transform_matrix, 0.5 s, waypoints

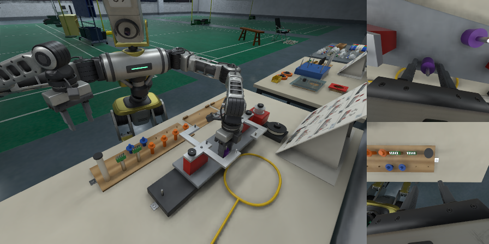R 336 -267 238, 0 0 -100, 48 -88 0, 50. L 536 198 70, 0 0 -100, -26 96 0, 50. Base. Camera 879 -180 559, -72 38 -58, 47 88 1
right matrix: 0.878 0.479 -0.003 0.336 0.479 -0.878 0.000 -0.267 -0.003 -0.002 -1.000 0.238; gripper: 0.050
left matrix: -0.965 -0.263 0.001 0.536 -0.263 0.965 0.000 0.198 -0.001 -0.001 -1.000 0.070; gripper: 0.050
base: 0.000 0.000 0.000

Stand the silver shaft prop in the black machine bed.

right matrix: 0.513 0.859 0.001 0.397 0.859 -0.513 0.004 -0.253 0.004 -0.002 -1.000 0.194
left matrix: -0.952 -0.305 0.003 0.527 -0.305 0.952 -0.001 0.200 -0.002 -0.002 -1.000 0.123
